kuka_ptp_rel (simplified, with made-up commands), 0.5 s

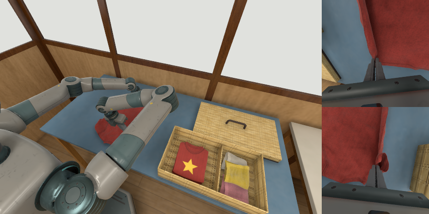R joints 98 16 -110 121 -97 86 -75, 481 -70 867, 13 -23 -96, -2 -97 23, 3. L joints 82 7 -95 62 88 -56 54, 767 -88 823, 20 -36 -91, 4 93 -36, 4. Torso joints 668. Base. Camera 64 -476 1658, 64 26 -72, 38 -93 1

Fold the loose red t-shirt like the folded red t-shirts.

R: PTP_REL {A1 -1.24, A2 -5.59, A3 -0.63, A4 -4.20, A5 0.47, A6 1.95, A7 1.04}
R: GRIP(5.5)
L: PTP_REL {A1 -2.17, A2 3.14, A3 2.35, A4 1.98, A5 1.14, A6 3.16, A7 -2.65}
L: GRIP(5.2)
